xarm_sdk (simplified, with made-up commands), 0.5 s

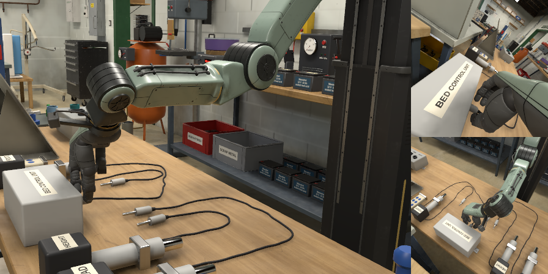R 698 -15 61, 3 0 -100, -5 -100 0, 28, tips 19 32 148, 31 80 150, 8 80 150, -13 48 79. Base. Camera 927 903 397, -47 -85 -23, -88 48 3
arm.set_servo_cartesian([698.0, -15.4, 61.2, 179.9, -1.8, -2.9])
arm.set_gripper_position(209)
arm.move_thumb(19.2, 32.5, 148.5)
arm.move_index(30.6, 79.7, 149.5)
arm.move_middle(8.1, 80.0, 149.8)
arm.move_ring(-13.4, 48.3, 79.3)
base.move(0.0, 0.0, 0.0)

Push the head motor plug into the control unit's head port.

arm.set_servo_cartesian([653.4, -8.5, 85.1, 180.1, -15.4, -1.7])
arm.move_thumb(18.8, 31.8, 148.7)
arm.move_index(30.6, 80.0, 149.3)
arm.move_middle(8.1, 79.9, 149.8)
arm.move_ring(-13.4, 48.9, 78.9)
